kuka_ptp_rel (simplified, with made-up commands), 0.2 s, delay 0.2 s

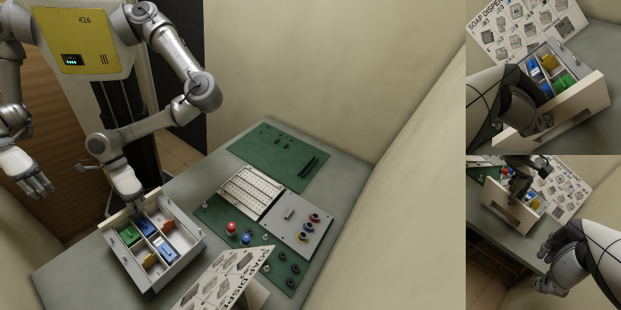R joints 9 19 -25 131 24 -86 2, 506 -123 177, 7 6 -100, 76 64 9, 33, tips 14 26 135, 25 75 135, 6 76 135, -11 76 131. L joints 63 40 -98 113 30 -91 135, 581 135 112, 1 -1 -100, -82 -57 0, 10, tips 16 -36 134, 25 -62 135, 6 -63 135, -11 -46 60. Torso joints 880. Base. Camera 1049 342 752, -71 19 -67, 20 98 6

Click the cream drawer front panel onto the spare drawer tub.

R: PTP_REL {A1 0.02, A2 -0.01, A3 0.00, A4 -0.05, A5 0.01, A6 0.02, A7 -0.01}
R: GRIP(33.3)
L: PTP_REL {A1 -0.14, A2 -0.12, A3 -0.02, A4 -0.57, A5 -0.12, A6 0.39, A7 -0.20}
L: GRIP(0.0)
